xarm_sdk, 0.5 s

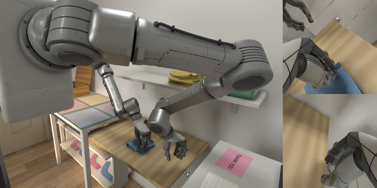R 497 -238 816, 0 0 -100, 97 -26 0, 30, tips 15 27 135, 25 74 135, 6 74 135, -12 74 132. L 509 -29 763, 4 2 -100, 9 100 3, 0, tips 18 -47 132, 26 -61 136, 5 -61 136, -12 -54 132. Base. Camera -69 -563 1299, 70 66 -29, 69 -72 2
right.set_servo_cartesian([497.2, -237.7, 816.5, 180.0, 0.1, 74.9])
right.set_gripper_position(248)
right.move_thumb(14.7, 27.1, 134.5)
right.move_index(24.7, 73.6, 135.2)
right.move_middle(6.5, 73.6, 135.1)
right.move_ring(-11.7, 74.2, 131.6)
left.set_servo_cartesian([508.9, -29.2, 763.0, 178.4, 2.2, 174.8])
left.set_gripper_position(0)
left.move_thumb(18.1, -46.6, 132.4)
left.move_index(26.0, -61.1, 136.0)
left.move_middle(5.2, -61.3, 136.1)
left.move_ring(-11.7, -54.0, 131.8)
base.move(0.0, 0.0, 0.0)

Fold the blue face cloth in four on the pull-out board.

right.set_servo_cartesian([496.9, -237.7, 816.6, 180.0, 0.1, 74.9])
right.set_gripper_position(250)
right.move_thumb(14.8, 26.7, 134.0)
right.move_index(24.8, 74.0, 134.8)
right.move_middle(6.4, 73.7, 135.1)
right.move_ring(-11.7, 74.3, 131.5)
left.set_servo_cartesian([508.9, -25.9, 750.7, 178.4, 2.2, 174.8])
left.move_thumb(17.1, -48.7, 131.4)
left.move_index(24.3, -56.2, 134.0)
left.move_middle(6.2, -59.1, 134.0)
left.move_ring(-11.7, -60.8, 131.8)
